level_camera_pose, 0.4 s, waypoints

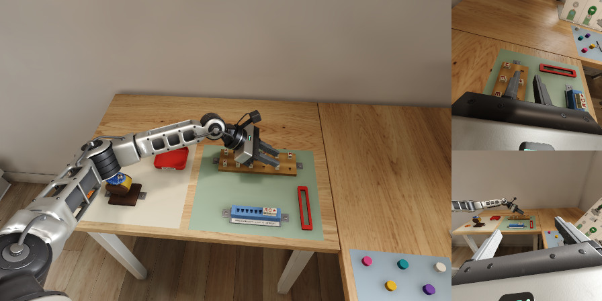R 145 426 -143, 5 7 100, 98 -18 -3, 110. L 121 639 480, 82 57 -8, -10 0 -99, 28. Camera 715, -2 78 62, 100 3 0
R536606214505507600598482497110 L530660370582557492490500401028

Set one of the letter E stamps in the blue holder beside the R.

L534666383583556492491500400028
